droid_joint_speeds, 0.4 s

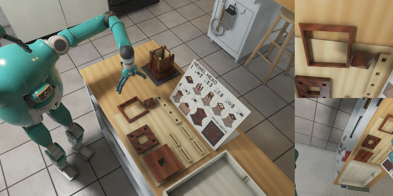R joints 162 54 -62 96 -40 115 -173, 209 -53 566, 26 0 -96, 0 100 0, 126, tips 0 -75 146, 12 74 147, -12 74 147. L joints 53 92 -33 115 -87 84 108, 426 376 144, 9 -3 -99, 35 94 0, 126, tips 0 90 136, 12 -89 137, -12 -89 137. Torso joints 452. Base. Camera 1005 -289 1194, -35 49 -80, 82 57 0

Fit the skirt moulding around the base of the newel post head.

[0.01, -0.01, 0.00, -0.01, 0.00, 0.01, 0.00, 0.00, 0.000, 0.000, 0.000, 0.000, 0.000, 0.000, 0.000, 0.000, 0.000, 0.10, -0.52, -0.28, -0.07, -0.40, 0.18, 0.24, 0.00, 0.000, 0.000, 0.000, 0.000, 0.000, 0.000, 0.000, 0.000, 0.000, -0.002, 0.000, 0.000, 0.000]
